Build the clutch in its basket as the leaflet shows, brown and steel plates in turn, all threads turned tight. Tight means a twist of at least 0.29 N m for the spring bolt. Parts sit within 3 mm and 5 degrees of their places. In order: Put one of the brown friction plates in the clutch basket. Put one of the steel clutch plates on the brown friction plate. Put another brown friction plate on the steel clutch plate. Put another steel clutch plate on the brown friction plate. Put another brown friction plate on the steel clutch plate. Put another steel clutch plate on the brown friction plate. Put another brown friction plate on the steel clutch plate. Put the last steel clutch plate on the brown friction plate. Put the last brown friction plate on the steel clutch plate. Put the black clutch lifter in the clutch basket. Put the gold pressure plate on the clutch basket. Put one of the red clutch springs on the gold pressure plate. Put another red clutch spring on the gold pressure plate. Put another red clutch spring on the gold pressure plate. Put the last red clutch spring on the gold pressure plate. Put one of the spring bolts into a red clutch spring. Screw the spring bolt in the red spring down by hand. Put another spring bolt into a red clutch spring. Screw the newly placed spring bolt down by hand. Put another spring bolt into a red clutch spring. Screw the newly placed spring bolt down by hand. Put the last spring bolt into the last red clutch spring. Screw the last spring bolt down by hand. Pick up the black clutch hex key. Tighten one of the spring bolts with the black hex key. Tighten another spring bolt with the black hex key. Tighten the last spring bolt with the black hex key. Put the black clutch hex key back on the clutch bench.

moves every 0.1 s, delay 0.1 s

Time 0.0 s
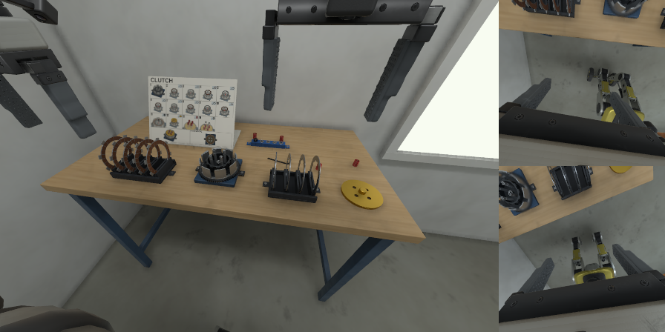C539 R522517302500600500596500471110e580475261 L427527311500600500596500472110e388486251 E516540

hold
R500497500 L500497500
R500490500e500491500 L500490500e500491500
R500483500e500482500 L500483500e500482500
R500479500e500478500 L500480500e500478500
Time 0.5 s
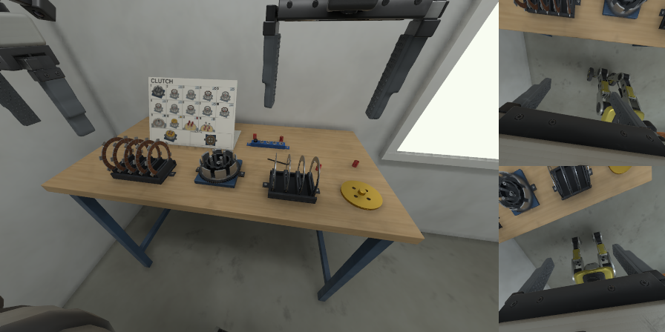C539 R522516302500600500596500471110e580476261 L427527311500600500596500472110e388487251 E516540

R500482500e501480500 L500482500e499481500
R500488500e501486500 L500488500e499487500
hold
hold
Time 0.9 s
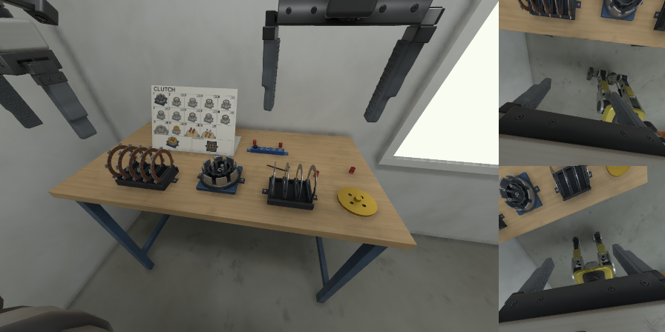C539 R522517302500600500596500471110e580475261 L427528311500600500596500472110e388486252 E516540

hold
hold
hold
B500500498
B500500492
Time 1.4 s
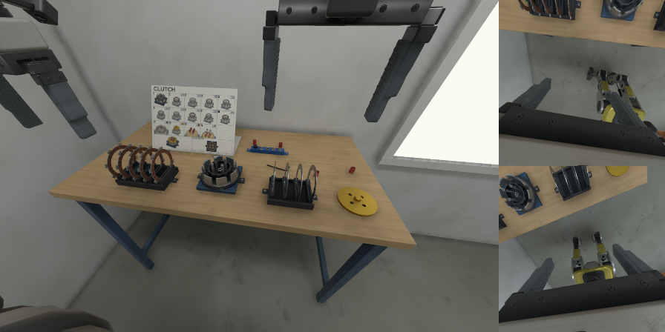C539 R522517302500600500596500471110e580475261 L427527311500600500596500472110e388486251 E516540

B500500483
B500500472
B500500462
L501500501 B500500453
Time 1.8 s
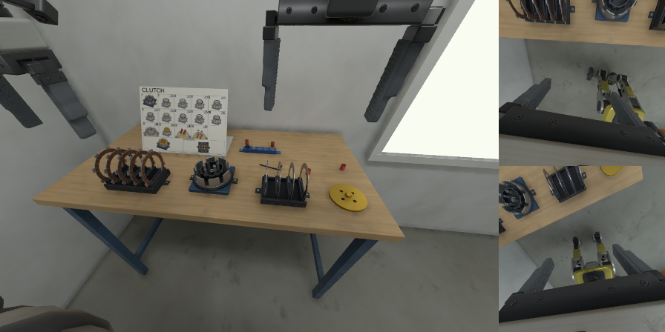C539 R522517302500600500596500471110e580475261 L427527311500600500596500472110e388486251 E517540

B500500446
R501500500 B500500438
B500500432
L501500500 B500500427
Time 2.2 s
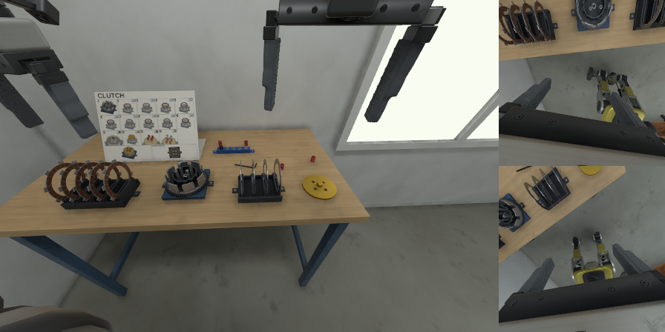C539 R522517302500600500596500471110e580475261 L427528311500600500596500472110e388486252 E517540

B500500423
B500500420
B500500418
B500500418
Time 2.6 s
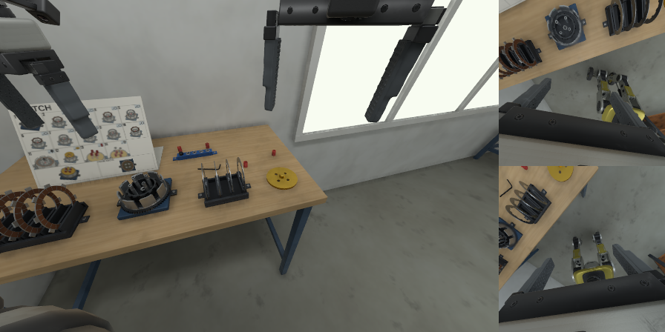C539 R522517302500600500596500471110e579475264 L427528311500600500596500472110e387486248 E516540

B500500419
B500500422
B500500425
B500500430
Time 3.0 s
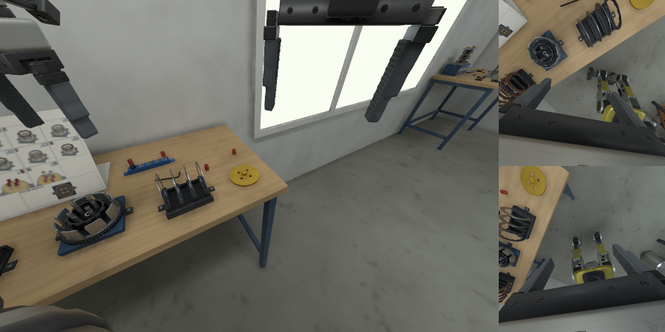C539 R522517302500600500596500471110e580475261 L427528311500600500596500472110e388485252 E516540

B500500436
B500500443
B500500450
B500500458
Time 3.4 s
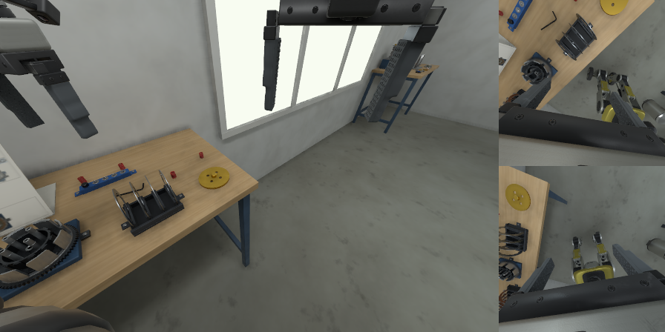C539 R522517302500600500596500471110e579475263 L427528311500600500596500472110e387485250 E516540

L499500499 B500500468
B500500478
R499500500 B500500488
L499500500 B497500497
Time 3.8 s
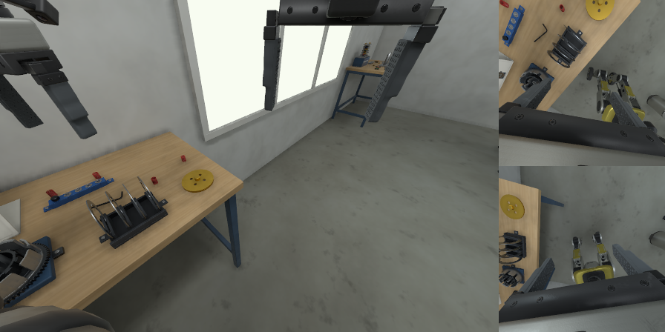C539 R522517302500600500596500471110e580475262 L427528311500600500596500472110e388486251 E516540

R499500500 B486500504
B469500510
B455499514
B447499517
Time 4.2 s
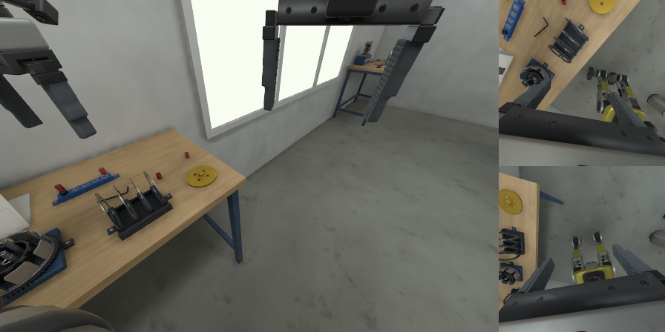C539 R522517302500600499596500471110e581475263 L426528311500600500596500472110e389486254 E516540

B447499517
B454500515
B466500510
B483500505
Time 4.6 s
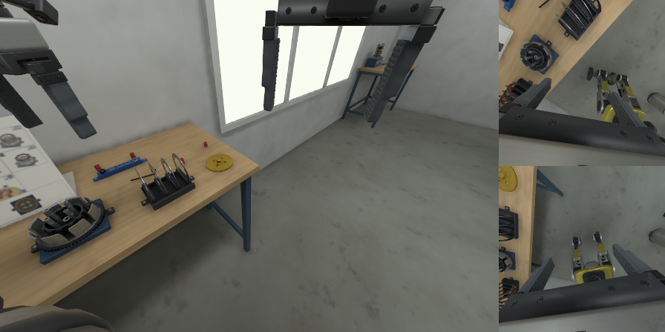C539 R522517302500600500596500471110e581475263 L427527311500600501596500472110e389486254 E517540

B497500504
B502500509
B502500518
L499499498 B500500528
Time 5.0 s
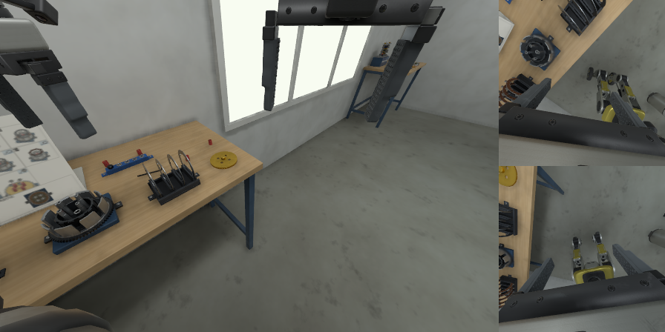C539 R522517302500600500596500471110e580475260 L427528311500600500596500472110e388486252 E516540

L499499498 B500500537
R499500501 B499500545
B500500552
L499500499 B500500558
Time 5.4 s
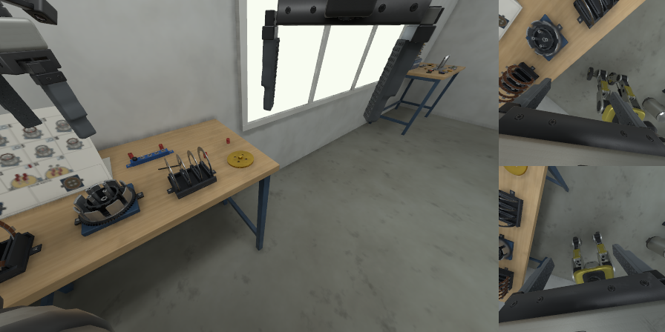C539 R522517303500600500596500471110e581475260 L426527311500600500596500472110e388486253 E516540

B500500565
B499500570
B499500575
B500500578
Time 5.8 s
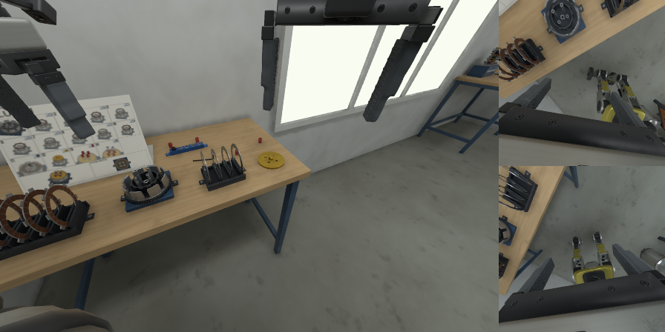C539 R522517303500600500596500471110e581475259 L426527311500600500596500472110e389486254 E516540

B500500581
R500500500 L500500500 B500500582
B500500583
B500500583
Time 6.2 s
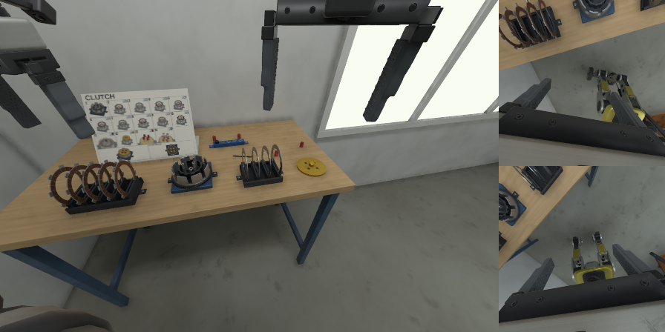C539 R522517303500600500596500471110e580475262 L426527311500600500596500472110e388486251 E516540

L500500500 B500500582
B500500579
B500500576
R500500500 B500500572
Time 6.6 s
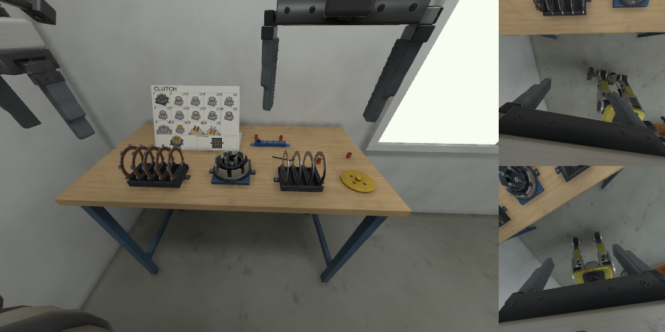C539 R522517303500600500596500471110e581475259 L426527311500600500596500472110e389486254 E516540

B500500567
B500500560
B500500554
B500500547
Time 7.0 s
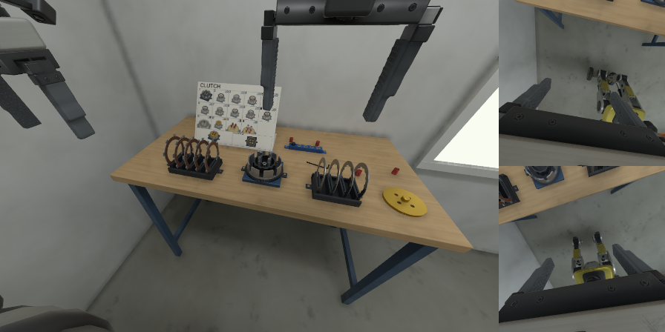C539 R522517303500600500596500471110e581475260 L426527311500600500596500472110e388486253 E517540

B500500539
R501500500 L501500501 B500500530
B500500522
B500500513
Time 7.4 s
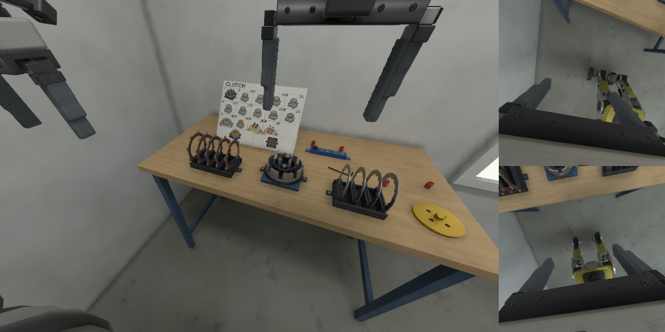C539 R522517303500600500596500471110e580475261 L426527311500600500596500472110e388486252 E517540

hold
hold
B500500500
E488505
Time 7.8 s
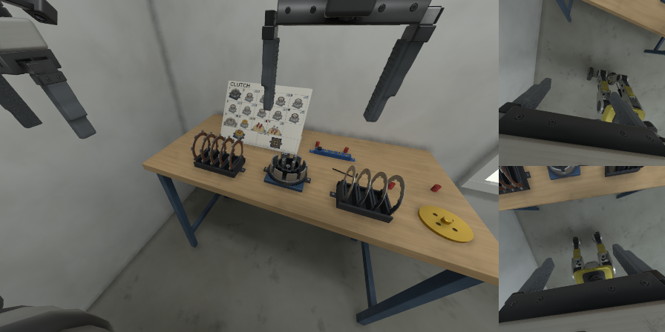C539 R522517303500600500596500471110e580475262 L426527311500600500596500472110e388486251 E516540

E465516
E442526
E435530
E450523
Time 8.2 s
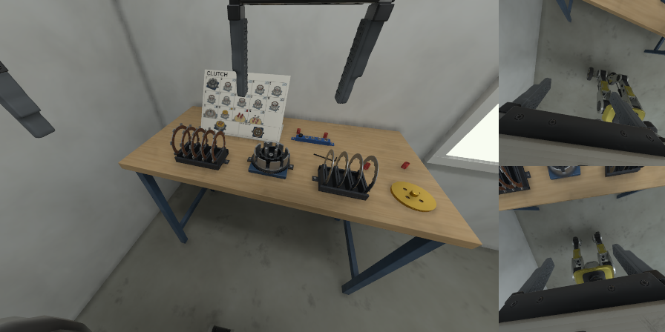C544 R508516306500600500599500490110e573473277 L413526297500600500600500490110e386484231 E506544

hold
hold
hold
hold
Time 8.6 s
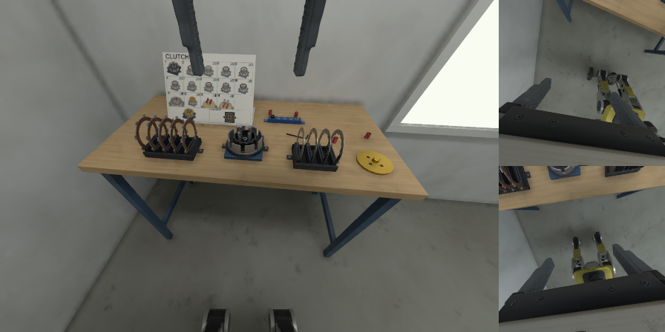C547 R501515307500600500600500500110e568472284 L407525289500600500600500500110e386483220 E500547

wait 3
R499500500
R497501498499501502500
R493502496497503505500
R488503495495505507500
R484504493494506509500
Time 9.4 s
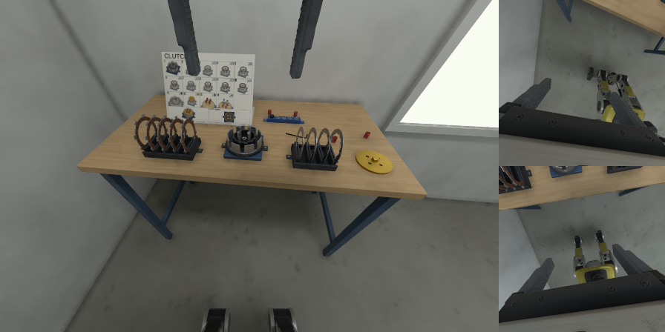C547 R499515306495600497600505497110e568474285 L407525288500600500600500500110e386483220 E500547

R480504490492508512500
R476502487489510515500
R473499485486513516500
R470495484483515517500
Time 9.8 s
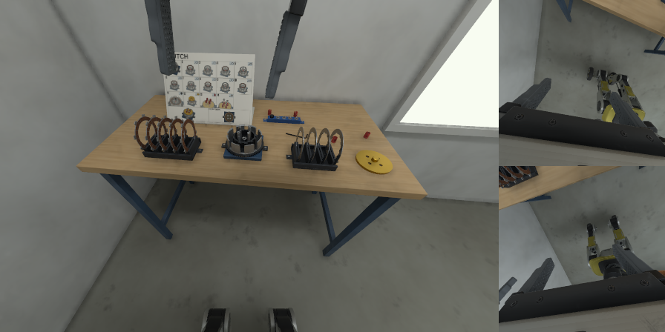C547 R491516302479597487597519485110e570476288 L407525288500600500600500500110e386483220 E500547

R468490483480517519500
R467485483476519519500
R468479485471521519500
R469472488467523519500
